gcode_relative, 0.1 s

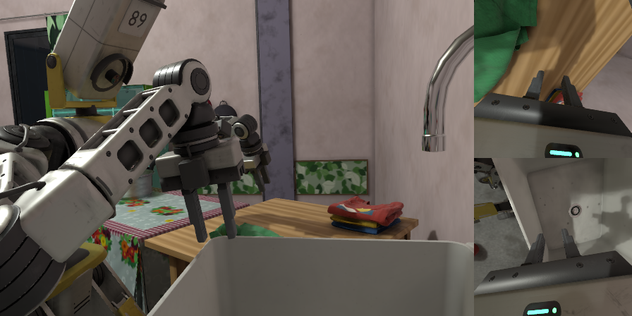R 366 -220 232, 14 10 -99, 99 -1 14, 34. L 346 485 161, 21 35 -91, 26 88 39, 36. Base. Camera 505 -736 400, -20 97 -12, 98 19 -5

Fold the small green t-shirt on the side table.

T1 G91 G1 X0.8 Y0.7 Z0.1
T2 G91 G1 X8.2 Y-6.6 Z0.1 A-0.1 B-0.1 C-1.2 S35.8
M100 (base) 0.0 0.0 1.0
